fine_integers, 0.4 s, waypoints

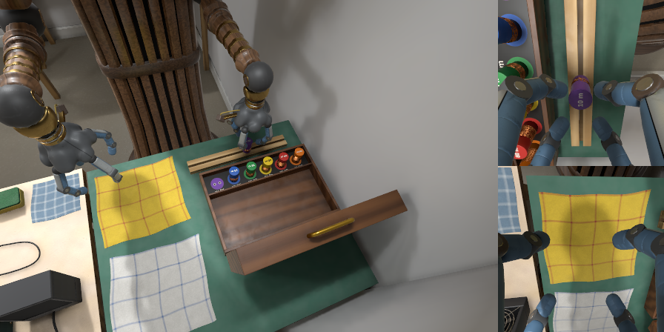R 362 -237 200, 0 14 -99, 70 70 10, 111, tips 0 -65 179, 65 0 179, 0 66 179, -65 0 179. L 327 250 108, 0 0 -100, -70 -71 0, 53, tips 0 36 179, 37 0 179, 0 -37 179, -37 0 179. Camera 839 -25 922, -43 25 -87, 35 93 9
36162,-23685,20030,-11723,-28472,-1996,11127,0,-6529,17904,6548,2,17895,0,6558,17895,-6546,2,17897,32658,24979,10818,29055,-11899,66,5350,0,3646,17860,3673,-15,17904,-21,-3664,17865,-3662,-46,17889

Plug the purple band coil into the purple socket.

36137,-23689,20022,-11718,-28450,-2012,11167,0,-6545,17907,6601,3,17920,0,6605,17919,-6598,3,17922,32711,24955,7451,29119,-11895,-8,4366,0,3137,17859,2946,-14,17910,-21,-3164,17865,-3056,-46,17893
